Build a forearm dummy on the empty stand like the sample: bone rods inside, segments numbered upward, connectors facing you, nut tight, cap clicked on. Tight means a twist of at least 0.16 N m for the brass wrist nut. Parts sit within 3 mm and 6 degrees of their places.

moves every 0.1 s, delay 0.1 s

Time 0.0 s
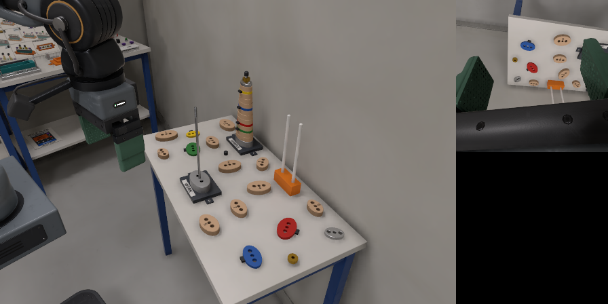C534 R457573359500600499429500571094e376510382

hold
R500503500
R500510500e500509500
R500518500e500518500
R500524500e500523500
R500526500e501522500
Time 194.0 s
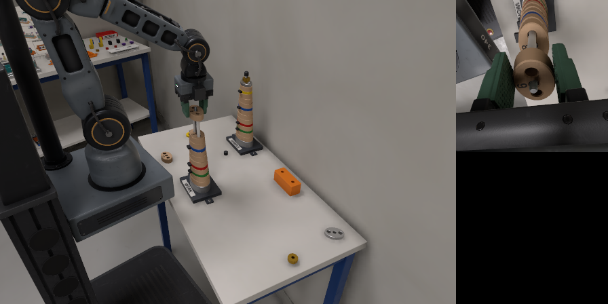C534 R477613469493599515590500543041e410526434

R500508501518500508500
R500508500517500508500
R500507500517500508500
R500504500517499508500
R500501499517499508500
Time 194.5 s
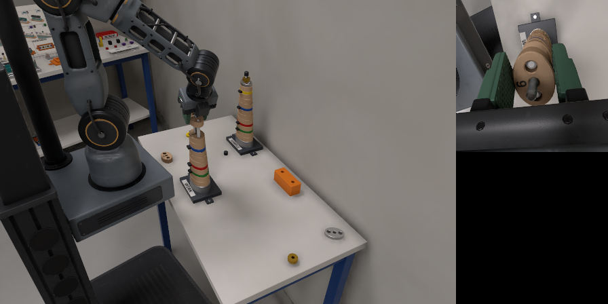C534 R477617469479587545590500543041e418525438

R500502499515500507500
R500506499512500506500
R500513499507500504500
R500519500
R500519500
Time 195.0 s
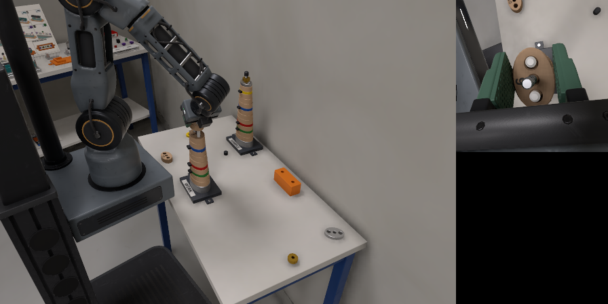C534 R476619469470571564590500543041e430525439

R500515500
hold
R500503499
hold
R500501500
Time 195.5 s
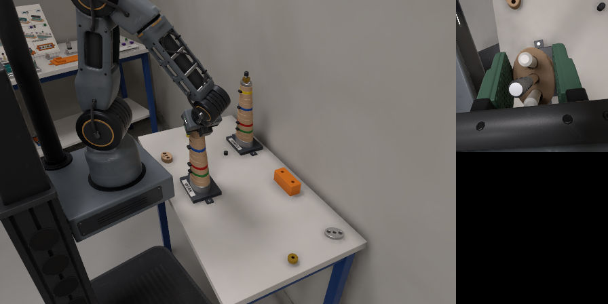C534 R476625469470571564590500543041e436526438

R500501500500500500524
hold
hold
hold
hold
hold
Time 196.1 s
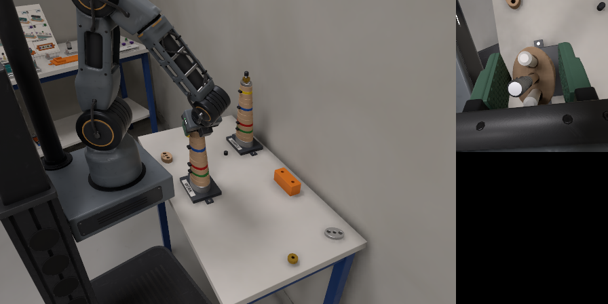C534 R477626469470571564590500543056e436526438

hold
hold
R500498499500499500500
R501489497498497499500
R501478497497494499500
R496468506495489497500
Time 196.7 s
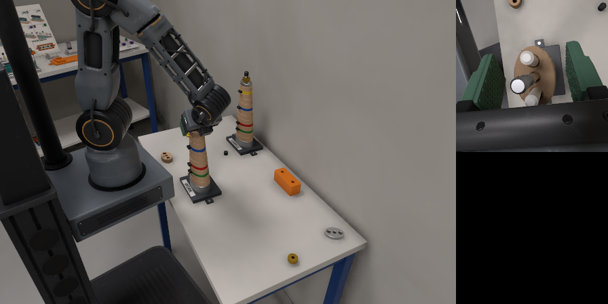C534 R477624469469571563590500545065e434525439

R491464518494486496500
R486471531494484496500
R484483539494483496500
R485497541494484495500
R486507541494484494500
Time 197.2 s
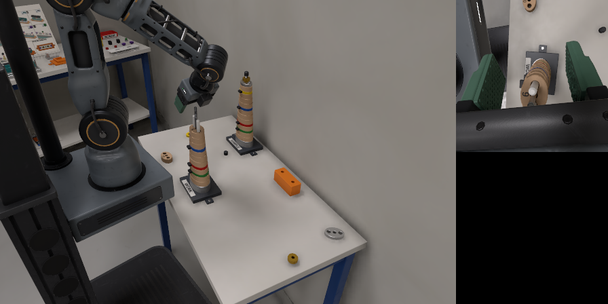C534 R472610480460580546576500565065e422525438

R487514540495484494500
R489519538496484494500
R491522537496483493500
R492524535496483493500
R493525534496484493500
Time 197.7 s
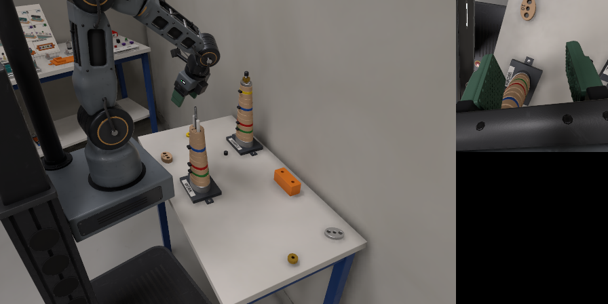C534 R465617500460588525553500585065e430525444

R494526533497484492500
R496527532498484492500
R497529532498483492500
R497530532498483492500
R497530532499484491500
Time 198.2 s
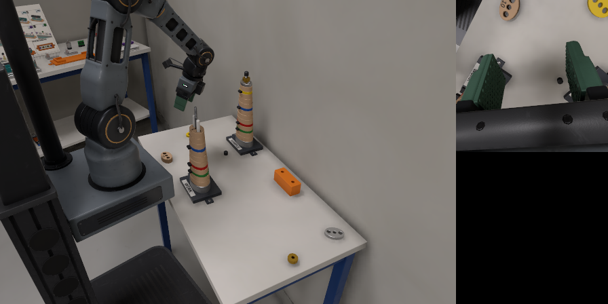C534 R462630517467594508525500597065e439529460

R498531531500484491500
R499532531500484491500
R500534531500484491500
R500537532501483491500
R500538531501483492500
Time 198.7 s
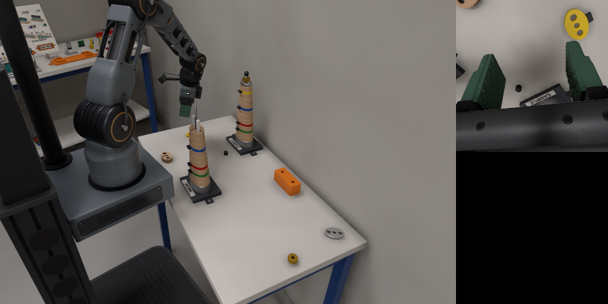C534 R461646534482598499496500600065e443539479

R500541531502484492500
R501542529503485492500
R501541524503486493500
R501535516502489494500
R501527509502492496500
